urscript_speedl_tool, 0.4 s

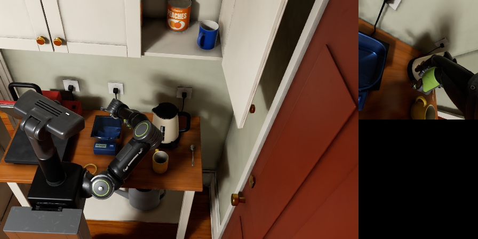R -140 1275 1072, 10 98 -17, 57 9 82, 26, tips 17 30 112, 26 74 114, 6 70 114, -12 46 63, -26 44 58. Camera 1444, 6 75 66, 100 -8 0

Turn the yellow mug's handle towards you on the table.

speedl(in_tool([-0.139, 0.014, 0.044, 0.09, -0.16, 0.70]), a=5)
rq_move(174)
set_thumb([-0.001, -0.010, 0.003])
set_index([0.000, -0.001, 0.000])
set_middle([0.000, 0.008, 0.002])
set_ring([0.000, -0.001, -0.003])
set_little([0.000, 0.000, 0.000])
